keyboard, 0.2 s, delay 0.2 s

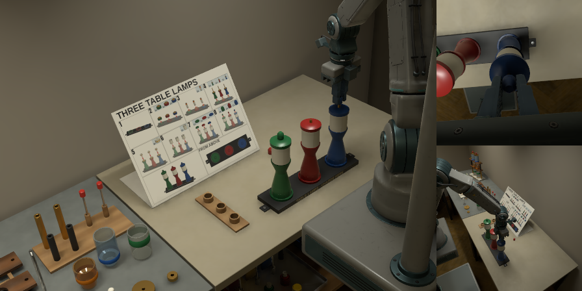R 283 877 1449, -1 100 0, 79 0 61, 17. Base. Camera 1899, -4 57 82, 100 7 0

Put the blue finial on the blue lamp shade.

> f5 x7
